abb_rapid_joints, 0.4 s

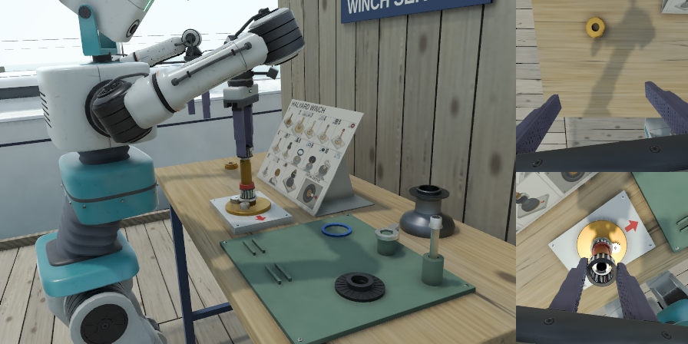R joints 116 28 -99 110 -68 86 -50, 383 -80 177, 0 0 -100, -78 -63 0, 42. L joints 109 64 -89 93 -80 108 -149, 450 379 219, 0 0 -100, 0 -100 0, 128. Torso joints 366. Base. Camera -129 -1034 429, 48 83 -28, 86 -51 -5
T_ROB_R: MoveAbsJ [115.6,28.4,-99.0,109.6,-67.7,85.8,-50.5], vmax, fine, tool0;
T_ROB_R: g_MoveTo 42.1;
T_ROB_L: MoveAbsJ [109.1,63.7,-88.6,93.2,-80.1,107.9,-148.7], vmax, fine, tool0;
T_ROB_L: g_MoveTo 128.0;
Set_torso [365.5];
Set_base [0.0,0.0,0.0];

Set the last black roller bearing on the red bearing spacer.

T_ROB_R: MoveAbsJ [111.7,28.4,-101.6,111.7,-72.6,82.1,-48.9], vmax, fine, tool0;
T_ROB_R: g_MoveTo 33.6;
Set_base [-0.1,0.0,0.0];
